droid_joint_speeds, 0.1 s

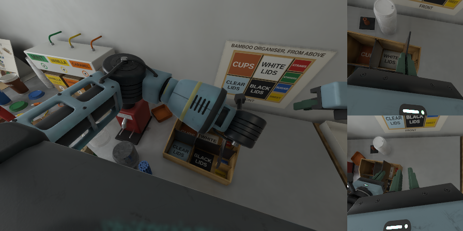R joints 83 54 -44 126 -111 97 45, 470 -246 343, 56 14 -82, 25 -97 0, 17. L joints 104 -1 -102 99 -134 83 99, 476 -100 191, 66 -9 -75, -13 -99 0, 4. Torso joints 491. Base. Head 17 49. Camera 123 23 592, 63 19 -75, 29 -96 0

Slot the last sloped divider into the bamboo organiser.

[0.00, 0.00, 0.00, 0.00, 0.00, 0.00, 0.00, 0.85, -0.15, -0.03, -0.12, -0.07, -0.16, -0.07, 0.06, 0.97, 0.000, 0.000, 0.000, 0.00, 0.00, 0.00]
